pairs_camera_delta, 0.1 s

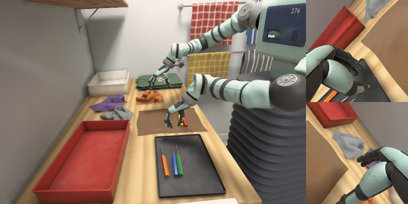R 37 -80 944, 5 90 43, -98 13 -15, 81, tips 13 -10 103, 18 89 104, 3 90 105. L 93 94 748, 5 90 43, 100 -7 3, 22, tips 13 -22 104, 18 -57 105, 3 -57 105. Base. Camera 1258, -5 -90 -43

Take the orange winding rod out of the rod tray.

R: position x=+0 y=+0 z=+0 rotation rx=+0.1 ry=+0.0 rz=+0.1 | L: position x=-12 y=+16 z=-33 rotation rx=-0.1 ry=-0.4 rz=-0.3 grip=-1 thumb thumb_x=+0 thumb_y=+0 thumb_z=+0 index index_x=+0 index_y=+0 index_z=+0 middle middle_x=+0 middle_y=+0 middle_z=+0
